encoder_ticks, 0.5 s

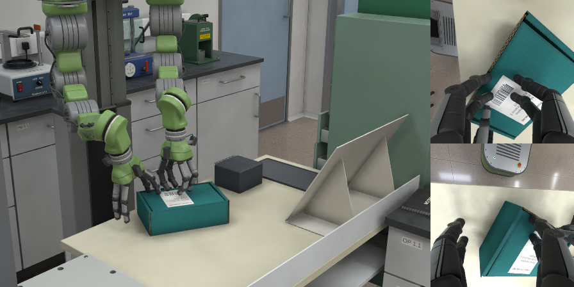R joints 17 -10 62 55 142 145 13, 488 -238 888, -1 34 -94, -15 93 33, 113, tips 18 -74 147, 18 55 152, -18 60 151, -18 -74 147. L joints -37 22 38 45 131 131 -3, 518 -119 905, 3 0 -100, 99 15 3, 36, tips 18 26 146, 18 -26 146, -18 -24 146, -18 23 146. Torso joints 731. Base. Camera 1780 -1162 1607, -69 65 -33, 69 73 0
2240,1929,2754,2670,3663,3700,2197,113,18,-74,147,18,55,152,-18,60,151,-18,-74,147,1632,2304,2478,2564,3538,3541,2016,36,18,26,146,18,-26,146,-18,-24,146,-18,23,146,731,0,0,2048

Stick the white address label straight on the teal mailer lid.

2246,1925,2731,2676,3674,3675,2197,126,18,-73,147,18,77,146,-18,76,146,-18,-74,147,1633,2305,2474,2564,3541,3537,2020,40,18,28,147,18,-28,146,-18,-36,148,-18,29,146,731,0,0,2048
